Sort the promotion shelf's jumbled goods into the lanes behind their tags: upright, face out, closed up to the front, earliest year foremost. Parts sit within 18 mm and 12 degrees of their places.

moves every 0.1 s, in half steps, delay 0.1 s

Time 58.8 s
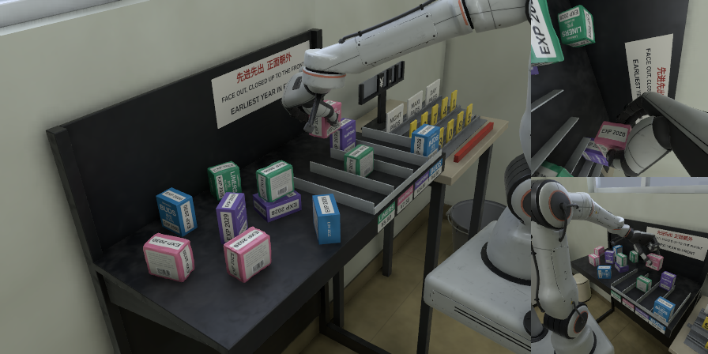C529 R528629554547570553424501566041t521534677i533596678m509595678r486557592l470556583e618548469

hold
hold
hold
hold
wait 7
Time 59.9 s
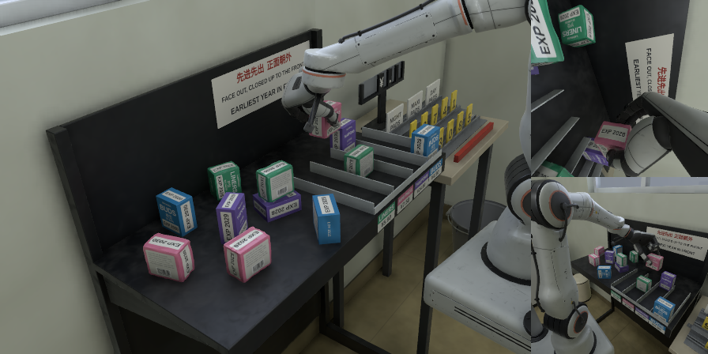C529 R528629554547571553425501566041t521534677i533596678m509595678r486557592l470556583e618548469

hold
hold
hold
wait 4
R506524504502504499500
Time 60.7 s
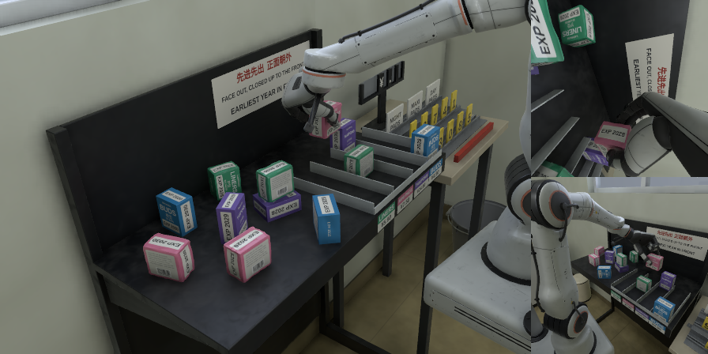C529 R528629554547571553425501566041t521534677i533596678m509595678r486557592l470556583e618548469

R510552508504508498500
R508572507501506497500
R503576503
R502574499500500500500
